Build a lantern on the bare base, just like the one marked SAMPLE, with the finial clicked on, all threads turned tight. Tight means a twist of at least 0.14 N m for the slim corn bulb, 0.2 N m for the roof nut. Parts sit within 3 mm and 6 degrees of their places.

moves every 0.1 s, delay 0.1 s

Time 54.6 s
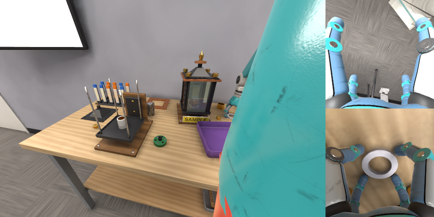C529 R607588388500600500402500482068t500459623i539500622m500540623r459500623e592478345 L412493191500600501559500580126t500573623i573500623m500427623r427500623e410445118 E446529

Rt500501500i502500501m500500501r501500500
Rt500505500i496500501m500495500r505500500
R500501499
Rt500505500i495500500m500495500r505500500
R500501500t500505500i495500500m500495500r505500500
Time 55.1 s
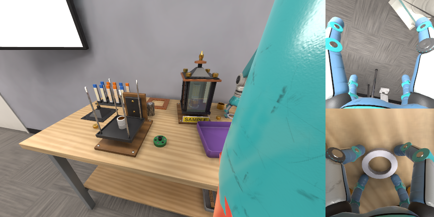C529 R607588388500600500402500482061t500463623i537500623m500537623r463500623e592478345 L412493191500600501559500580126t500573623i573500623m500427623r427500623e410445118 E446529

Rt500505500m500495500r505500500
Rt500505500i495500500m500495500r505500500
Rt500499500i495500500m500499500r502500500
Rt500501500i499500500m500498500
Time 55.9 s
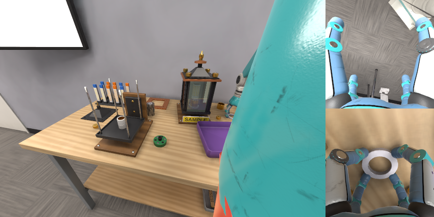C529 R607588387500600500402500482050t500469623i532500622m500532623r468500622e593478344 L412492191500600501559500580126t500573623i573500623m500427623r427500623e410445118 E446529

R501484500t500534481m500455470e506486496
R499481499e507484495
R500484500e503486497
R500493500
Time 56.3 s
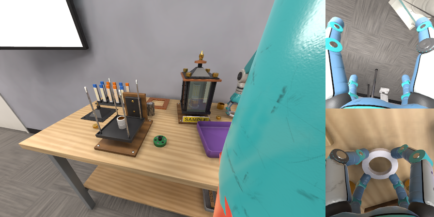C529 R607581387500600500402500482050t500469622i532500622m500532622r469500622e595471343 L412492191500600501559500580126t500573623i573500623m500427623r427500623e410445118 E446529

hold
hold
R499497501
R495485503
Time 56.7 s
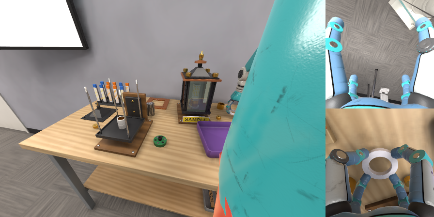C529 R607581388500600500402500482050t500469622i532500622m500532622r469500622e595471343 L412492191500600501559500580126t500573623i573500623m500427623r427500623e410445118 E446529

R489471506
R484460508
R482454510
R481450511
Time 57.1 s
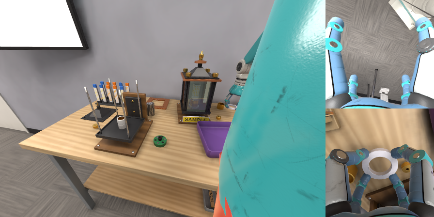C529 R601565391500600500402500482050t500469622i532500622m500532622r469500622e594459341 L412492191500600500559500580126t500573623i573500623m500427623r427500623e410445118 E446529

R480450511500499500500
R480450510
R480450510
R480450511
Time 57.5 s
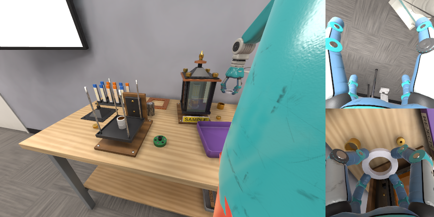C529 R592543397500600501402500482050t500469622i532500622m500532622r469500622e593446338 L412492191500600500559500580126t500573623i573500623m500427623r427500623e410445118 E446529

R479451511
R477452512499499500500
R474454512
R469459513
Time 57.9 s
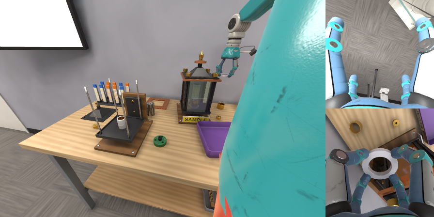C529 R583524401500600500402500481050t500469622i532500622m500532622r469500622e592441336 L412492191500600501559500580126t500573623i573500623m500427623r427500623e410445118 E446529

R464465513
R459470512500499500500
R457472512
R455475511500499500500
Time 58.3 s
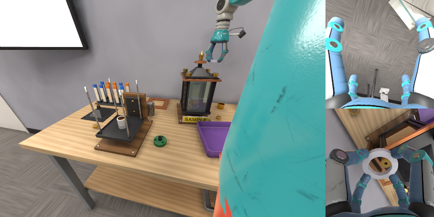C529 R563508408500600500402500480050t500469622i532500622m500532622r469500622e590448341 L412492191499600501559500580126t500573623i573500623m500427623r427500623e410445118 E446529

R453478509
R451485506500499500500
R449492502
R447500498501499500500
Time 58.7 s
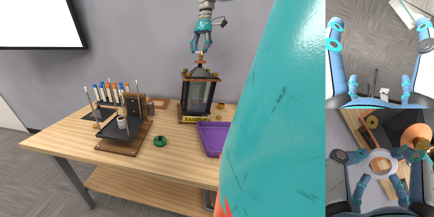C529 R544502411500600500402500478050t500469622i532500622m500532622r469500622e578461351 L412492191499600501559500580126t500573623i573500623m500427623r427500623e410445118 E446529

R449506495501498501500
R450510491e473511510
R450511487500499500500e475510507
R450510482500499500500
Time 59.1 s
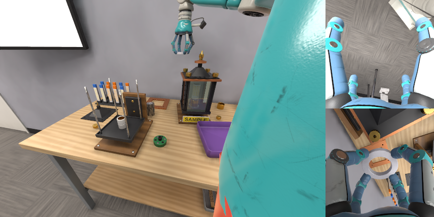C529 R520504408500600500403500476050t500469622i532500622m500532622r469500622e566466355 L412492191499600501559500580126t500573623i573500623m500427623r427500623e410445118 E446529

R452510478500498500500
R456510474
R457510471500499501500
R459509468500499501500
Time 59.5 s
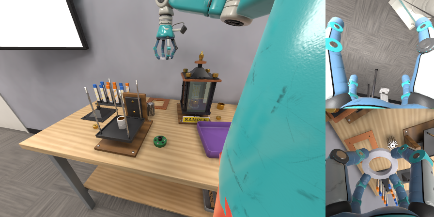C529 R497511396500600500403500474050t500469622i532500622m500532622r469500622e556472357 L412493191500600500559500580126t500573623i573500623m500427623r427500623e410445118 E446529

R461509465
R463509462500499500500
R466508460500498500500e482507500
R468508459
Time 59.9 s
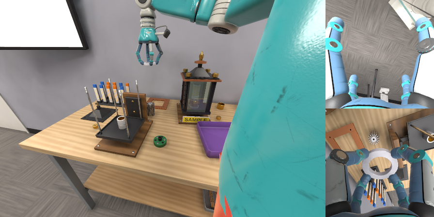C529 R482515382500600501404500473050t500469622i532500622m500532622r469500622e548476357 L412493191500600500559500580126t500573623i573500623m500427623r427500623e410446118 E446529

R469507457
R470507456499499500500
R472509456e478505497
R476516458500499500500e480502497
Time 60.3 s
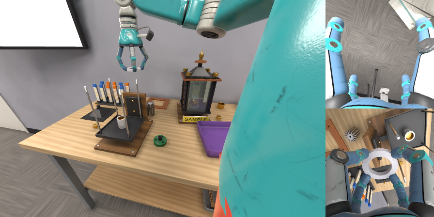C529 R468518363500600500404500471050t500469622i532500622m500532622r469500622e538479356 L412492191500600501559500580126t500573623i573500623m500427623r427500623e410445118 E446529

R480524463
R487536475
R492547485
R496551490
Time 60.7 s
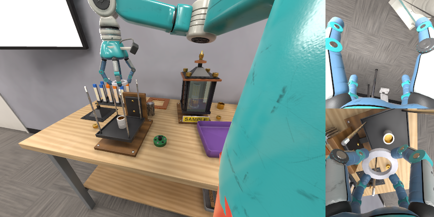C529 R460535349500600500404500470050t500469622i532500622m500532622r469500622e532486354 L412492191500600501559500580126t500573623i573500623m500427623r427500623e410445118 E446529

R497549492500499501500
R498540494
R498530495
R499517497
